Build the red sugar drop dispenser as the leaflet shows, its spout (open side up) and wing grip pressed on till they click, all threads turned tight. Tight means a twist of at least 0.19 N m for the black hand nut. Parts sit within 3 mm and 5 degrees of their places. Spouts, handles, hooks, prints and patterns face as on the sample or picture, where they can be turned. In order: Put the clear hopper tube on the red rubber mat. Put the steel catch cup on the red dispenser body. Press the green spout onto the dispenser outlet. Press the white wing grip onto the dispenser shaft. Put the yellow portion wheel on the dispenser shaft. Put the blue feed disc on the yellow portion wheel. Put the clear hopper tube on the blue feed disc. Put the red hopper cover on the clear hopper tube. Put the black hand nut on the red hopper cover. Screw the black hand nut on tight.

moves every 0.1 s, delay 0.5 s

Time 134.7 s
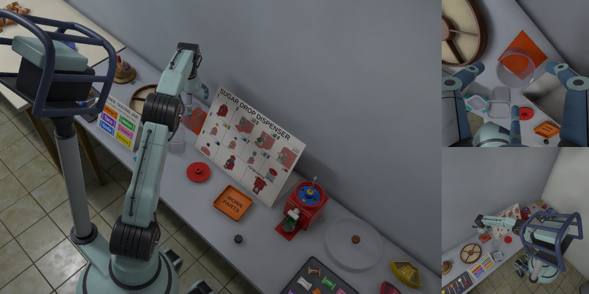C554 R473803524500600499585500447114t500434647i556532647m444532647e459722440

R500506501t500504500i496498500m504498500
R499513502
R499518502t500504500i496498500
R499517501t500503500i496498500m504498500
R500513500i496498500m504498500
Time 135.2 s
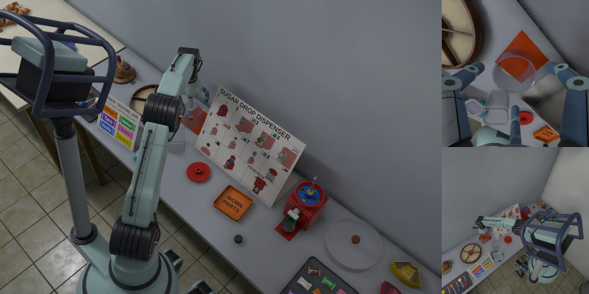C554 R474806524500600500585500448114t500434647i556532647m444532647e460723441

R500508499t500502500i496498500m504498500
R500504500t500503500i496497500m504498500
Rt500503500i496497500m504498500
R500500500t500504500i496497500m504498500
Rt500504500i495498500m504498500
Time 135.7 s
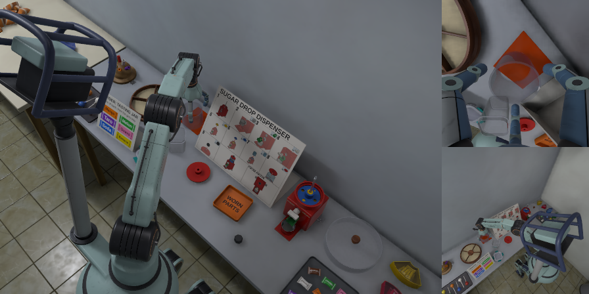C554 R473813525500600500585500448104t500439647i552530647m448530647e460726442

Ri495498500m504497500
Rt500503500i495498500m504497500
Rt500499500i499500500m500499500
Rt500502500i495497500m505497500
Rt500507500i489494499m511494499
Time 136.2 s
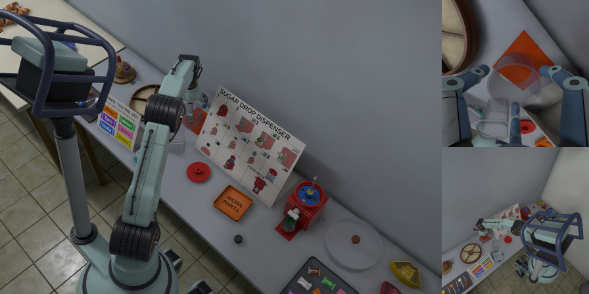C554 R473814524500600500585500448092t500444647i546526647m454527647e460726443

Rt500511500i484491498m516492498
hold
Rt500510499
R500498500
R500488500
R500474500
R500461498500501501500
R499452494500502502500
R498447484499506503500
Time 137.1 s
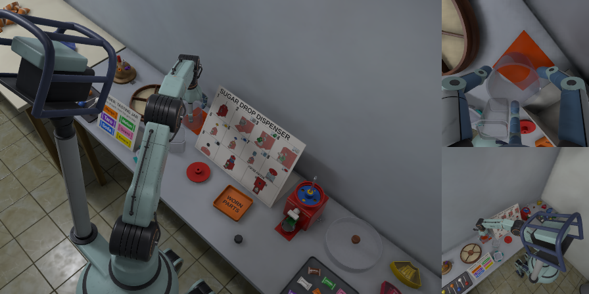C554 R473814524500600500585500448085t500447647i542524647m456524647e460726443

R497447474499509505500
R502449466498511506500
R510454461498511505500
R520460458498511504500
R529466457497511503500
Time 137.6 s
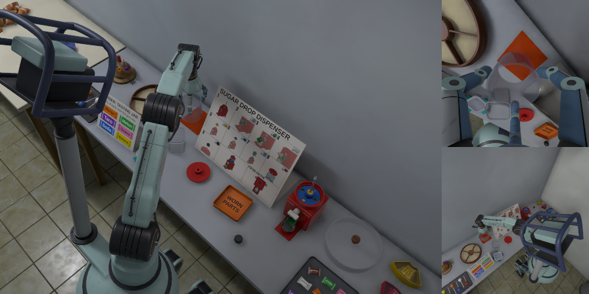C554 R473799523499600500584501446085t500447647i542524647m456524647e459721439

R536472459497511501500
R541476459497511500500
R544480460498510500500
R545482460498510499500
R546483460498510499500
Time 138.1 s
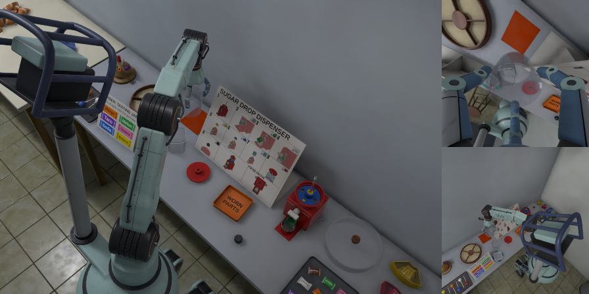C554 R477773505491600499572506431085t500447647i542524647m456524647e461705422

R546484461498510498500
R547485461499510498500
R547486461499509498500
R546486461499509498500
R546487461499510497500
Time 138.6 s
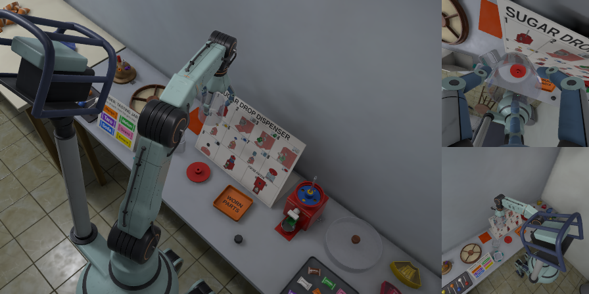C554 R498760483489599498557505418085t500447647i542524647m456524647e465697407

R547488460499510497500
R546489460499510497500
R546489461499510497500
R546490460499510497500
R546492459500510496500
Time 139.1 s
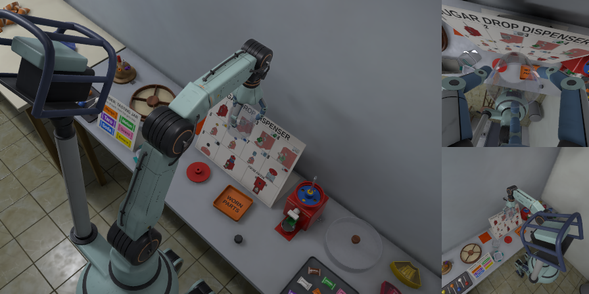C554 R523752462491600499542502409085t500447647i542524647m456524647e470695399

R545493459500511496500
R545495458500512496500
R545500460500512497500
R542512463500513498500
R535525470500513500500
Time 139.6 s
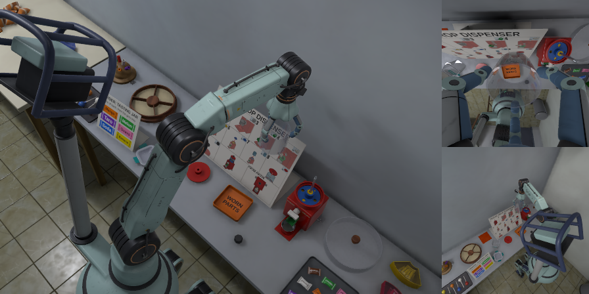C554 R549746441495600499523500403085t500447647i542524647m456524647e479697395

R520536483500508500500i485493498
R507545495
R499548500
R499547501
R500540500
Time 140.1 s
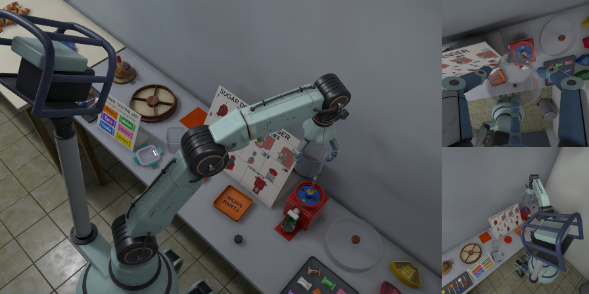C554 R573746419500600501501501400085t500447647i542524647m456524647e493704391

R500530500
R499516500500501500500
R500505500
R500500500
hold
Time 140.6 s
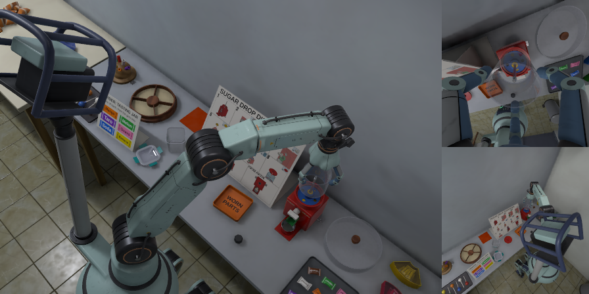C554 R578769415500600501494501400085t500447647i542525647m456524647e495705390

hold
hold
R501502501498500503500
R503503502497500506500
R503504502498500505500
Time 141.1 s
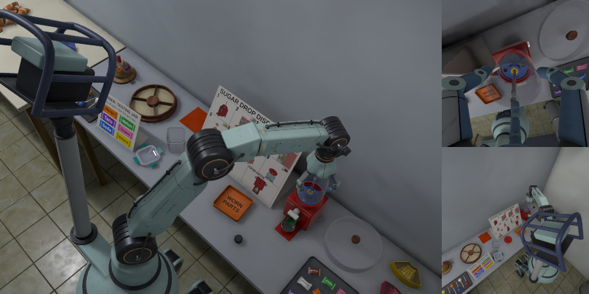C554 R578778415500600501493501400085t500447647i542525647m456524647e495706390

R501504501
R501502500
R502501501
R501502501500500498500
R499502500501500497500
R498501499502499497500
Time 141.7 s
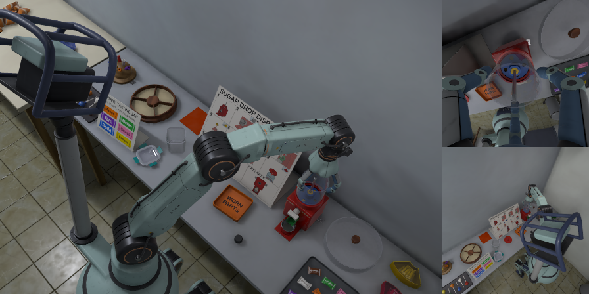C554 R579779415494600498493497400085t500447647i542525647m456524647e499710391

R498502499502500497500
R498502499501500497500
R499502499
hold
R500501500
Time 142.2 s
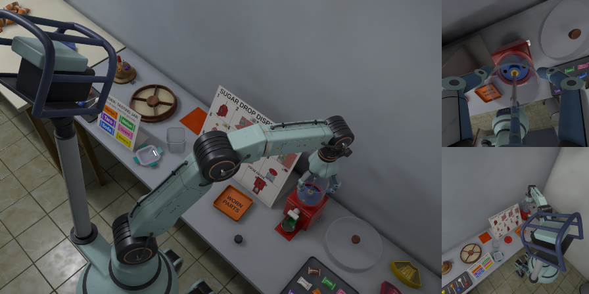C554 R579780415496600498493498400085t500448646i542525647m456525647e499709391

hold
hold
Rt500507500i489494499m512494499
Rt500502500i496498500m504498500
Rt500499500i501501500m499501500
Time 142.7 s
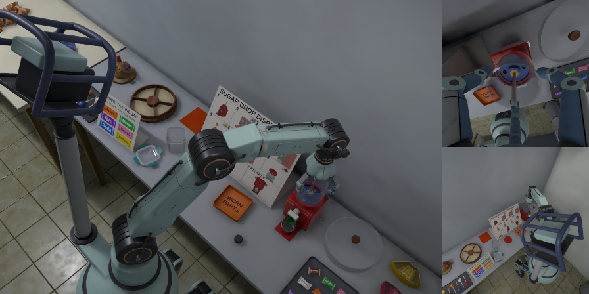C554 R578781415500600500494500400085t500448646i542525647m456525647e496707391

Rt500497500i503502500m497502500
Rt500495500i504502500m496502500
Rt500492500i509505500m493504500
Rt500496500i507503500m495503500
hold
R500499500t500501500
R500496500
R500490500
R500477500
R499466500
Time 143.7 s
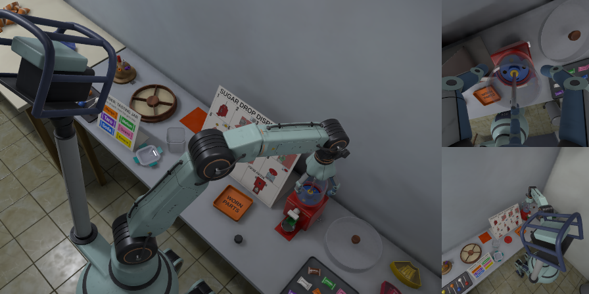C554 R578781415500600500494500400101t500440647i550529647m449528647e496707391

R499466499
R499472499
R500484500
R500495500
hold
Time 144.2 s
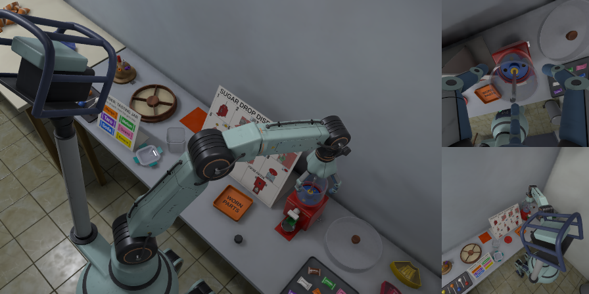C554 R578776415500600500494500400102t500441647i551529647m449529647e495706390

hold
R492496503500498499500t500512500i490494500m510495500
R482493508499495499500
R467492514499492498500t500511500i490495500m510495500
R456496520499489498500t500505500i490494500m510494500
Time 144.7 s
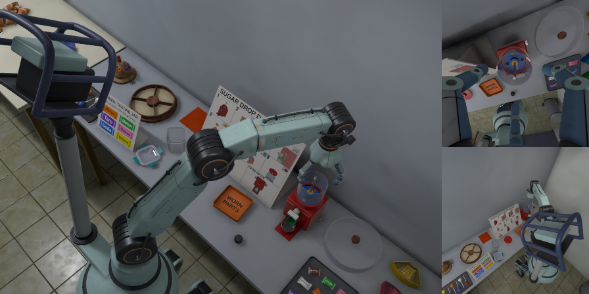C554 R578764415500600500494500400102t500441647i551529647m449529647e495706390

R450505523498487500500t500505500i490494500m510494500
R450514525498487501500t500511500i490494500m511494500
R451521525499487501500t500512500i494497500m506497500
R451525524500487501500t500511500i495497500m505497500
R452527524500487502500t500505500i496498500m504498500
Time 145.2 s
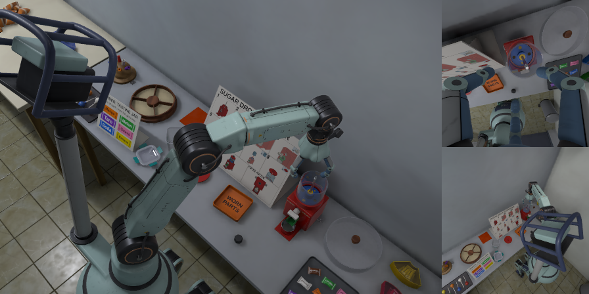C554 R568762419502600499503499400079t500453647i541524647m458524647e487700390

R453528524500488502500t500502500i495497499m505497499
R453529523501488502500t500506498i490494497m510494497
R452530523501487502500t500501500i499500500m501500500
R454529523501488501500
R454530523501488501500t500497501
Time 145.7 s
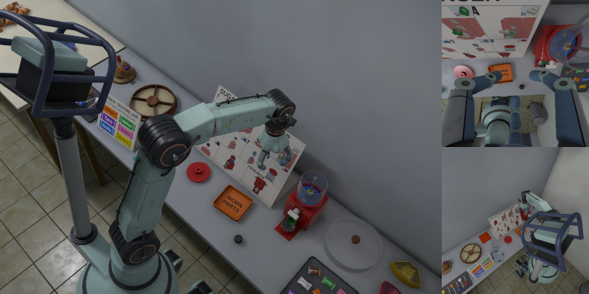C554 R540772432502600497527496404053t500466647i530518647m469518647e468691389

R453531522501487502500
R452532521501487502500
R454533521501487501500i501500500m499500500
R455535521502486501500
R458538519502485501500
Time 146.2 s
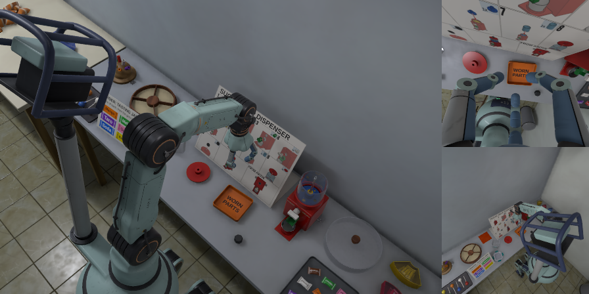C554 R515788444501600497549497413045t500469646i526516647m474516647e461689388

R465539516502486500500
R478537510501491500500
R491530504501496501500
R499516500
R501505500
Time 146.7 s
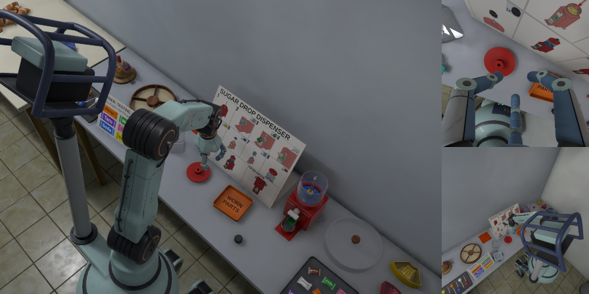C554 R489806456500600499570499428048t500467647i528516647m472516647e459690394

hold
hold
R500508499t500505500i495497500m505497500
R499516499499500500500
R499517499t500505500m505497500
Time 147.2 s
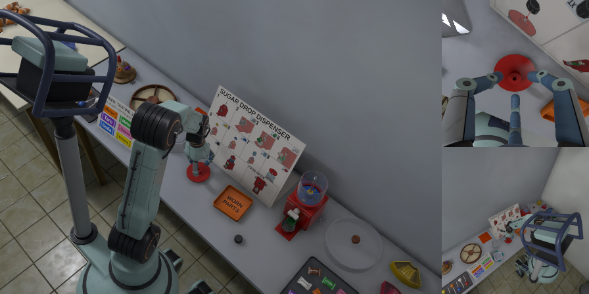C554 R481821459500600500578500437049t500467647i528516647m472516647e462694404

R500511500t500505500i495497500m505497500
R500506499t500505500i495497500m505497500
R500502500t500505500i495497500m505497500
Rt500505500i495497500m505497500
Rt500505500i495497500m505497500
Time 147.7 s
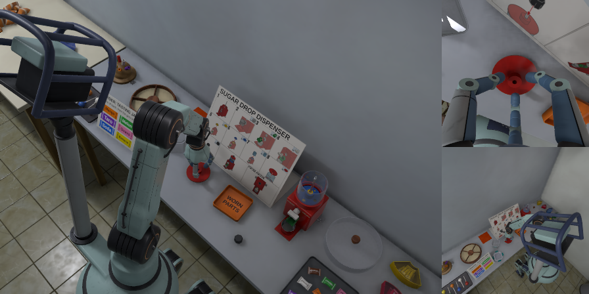C554 R481825459500600499578500437040t500472647i524514647m476514647e463696406

Rt500505500i495497500m505497500
Rt500501500i495497500m501499500
Rt500503499i496498498m505497498
Rt500507497i491495495m510494495
Rt500511495i488493493m514492493
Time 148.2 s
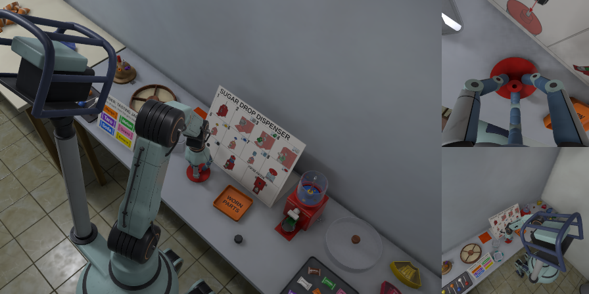C554 R481827459500600499578500437025t500479647i518510647m482510647e464697408

Rt500509496i491494495m511494494
R500497500
R500486500
R501472499m509494495
R506457496501504500500
R514446493501509500500t500509496i489494494m510492494
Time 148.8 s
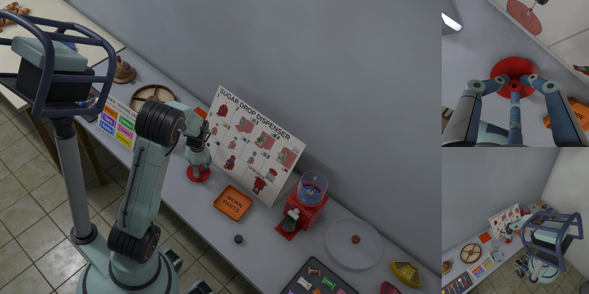C554 R481827459500600499578500437020t500481647i515509647m484509647e464697408

R524445488501513500500t500510495i488493493m512492493
R533448483500515500500t500511495i487492493m513491493
R541456480499517500500
R546462478499518500500
R550467475499518500500
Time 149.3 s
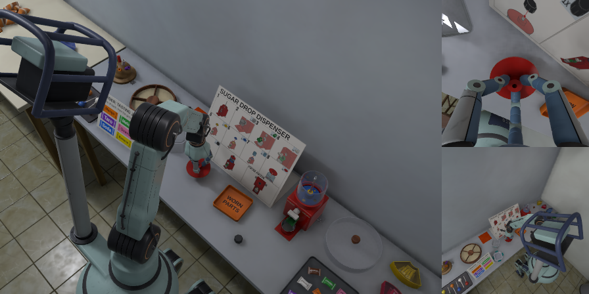C554 R482816458500600500576500435020t500481647i515508647m485509647e461692400

R552470474498518500500
R553472474498518500500
R554474474499518500500
R553476473499518500500
R553476472499518499500
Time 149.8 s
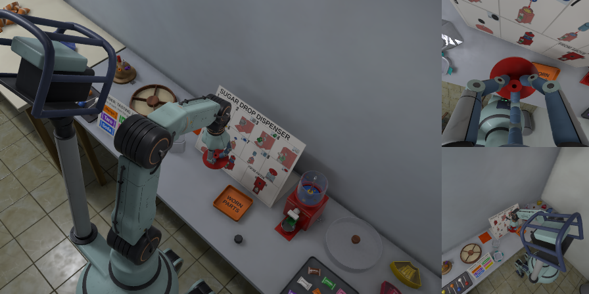C554 R501790449500600501555501416020t500481646i515508646m485509647e456687386

R553477472499517499500
R554477471500517499500
R553479471500517499500
R548482473500516499500
R538487478500512499500
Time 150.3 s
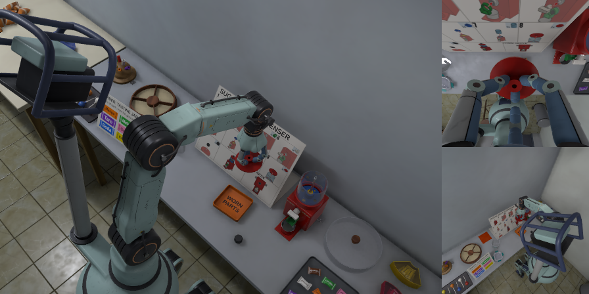C554 R529775435498600500524500403020t500481646i515508646m485509647e462688386

R525492485500508499500
R512495493
R504498498
R500500500
hold
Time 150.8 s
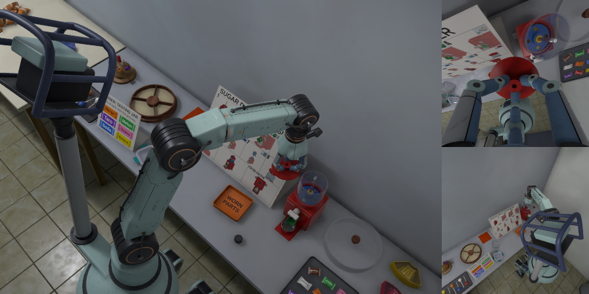C554 R557763420499600501492501400020t500481646i515508646m485509647e477694388

R502500500
R512501499
R523502498500501500500
R531504497
R531505497
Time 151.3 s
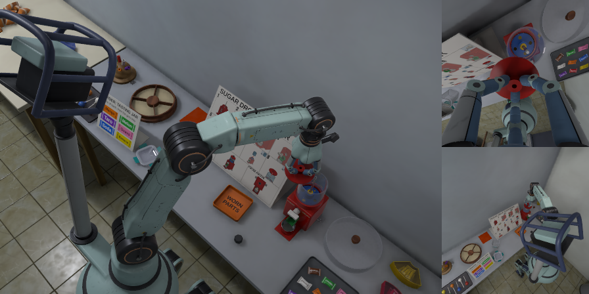C554 R564760416500600501485501401020t500481646i515508646m485509647e481696388

R520507498
R508509499500500500500t500512495i488491493m512490493
R501508499
R500506500
R500503500
